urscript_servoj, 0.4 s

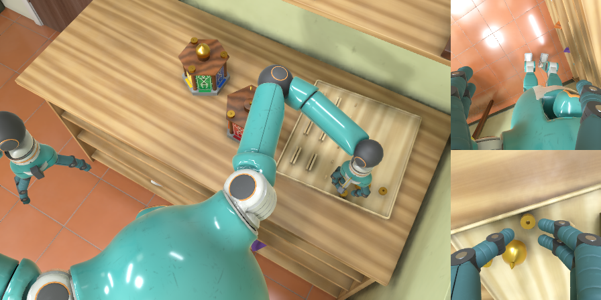R joints 97 58 120 127 95 81 -5, 33 -562 63, 0 0 -100, 93 36 -1, 29, tips 0 -23 145, 12 23 146, -12 23 146. L joints 131 72 -58 121 -47 106 -1, 300 146 377, 0 0 -100, 0 -100 0, 126, tips 0 75 145, 12 -74 147, -12 -74 147. Torso joints 437. Base. Camera -225 -51 1257, 41 -19 -89, -47 -88 -3
servoj([1.6910, 1.0042, 2.1027, 2.2182, 1.6633, 1.4148, -0.0816]) # right
rq_move(195) # right
set_thumb([0.000, -0.023, 0.145]) # right
set_index([0.012, 0.023, 0.146]) # right
set_middle([-0.012, 0.023, 0.146]) # right
servoj([2.2788, 1.2489, -1.0124, 2.1053, -0.8165, 1.8511, -0.0196]) # left
rq_move(0) # left
set_thumb([0.000, 0.075, 0.145]) # left
set_index([0.012, -0.074, 0.147]) # left
set_middle([-0.012, -0.074, 0.147]) # left
set_torso([0.437])
set_base([0.000, 0.000, 0.0000])

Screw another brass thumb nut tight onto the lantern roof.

servoj([1.6601, 1.0037, 2.2074, 2.2002, 1.7302, 1.3585, -0.0831]) # right
rq_move(228) # right
set_thumb([0.000, -0.017, 0.144]) # right
set_index([0.012, 0.018, 0.145]) # right
set_middle([-0.012, 0.017, 0.145]) # right
